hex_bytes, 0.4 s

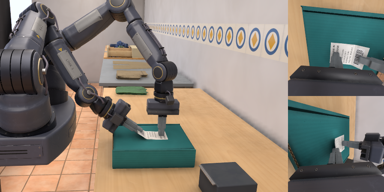R -7 373 960, 83 56 7, 56 -83 5, 0. L 76 381 967, 0 100 0, -100 0 -9, 0. Base. Camera 458, 1 25 97, 100 -3 0

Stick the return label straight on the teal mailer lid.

800800800800800800FFF800800800800800800FFF800800800
